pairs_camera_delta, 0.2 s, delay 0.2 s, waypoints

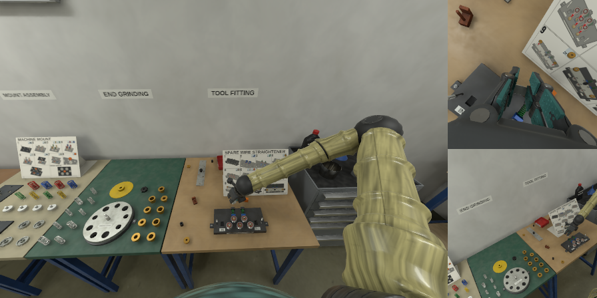R 53 276 851, -19 51 84, 90 -26 35, 23. Base. Head -17 36. Camera 1699, 0 -81 -58

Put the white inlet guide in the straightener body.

position x=-35 y=+30 z=-47 rotation rx=-0.6 ry=-27.1 rz=-19.3 grip=-10 | base forward=+0 left=+0 turn_left=+0.0 | head pan=+0.1 tilt=+0.0
